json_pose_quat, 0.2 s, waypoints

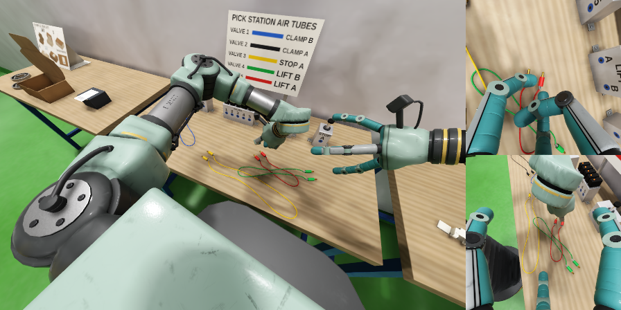R 436 -30 318, 9 81 -58, 83 -38 -40, 142, tips 0 -82 147, 71 41 147, -71 41 147. L 544 176 123, 31 40 -86, 85 30 44, 28, tips 0 -29 102, 16 -10 147, -16 -10 147. Base. Head 33 52. Camera 90 40 609, 52 33 -79, 54 -84 0
{"right": {"position": [0.436, -0.030, 0.318], "rotation": [0.380, -0.792, -0.405, -0.253], "gripper": 0.142, "thumb": [0.000, -0.082, 0.147], "index": [0.071, 0.041, 0.147], "middle": [-0.071, 0.041, 0.147]}, "left": {"position": [0.544, 0.176, 0.123], "rotation": [0.019, 0.532, 0.805, 0.261], "gripper": 0.028, "thumb": [0.000, -0.029, 0.102], "index": [0.016, -0.010, 0.147], "middle": [-0.016, -0.010, 0.147]}, "base": [0.000, 0.000, 0.000], "head": [0.569, 0.905]}

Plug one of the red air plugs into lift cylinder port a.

{"right": {"position": [0.436, -0.030, 0.317]}, "left": {"position": [0.555, 0.157, 0.083], "rotation": [0.028, 0.379, 0.887, 0.263], "thumb": [0.000, -0.028, 0.102], "index": [0.017, -0.010, 0.147], "middle": [-0.017, -0.010, 0.147]}}
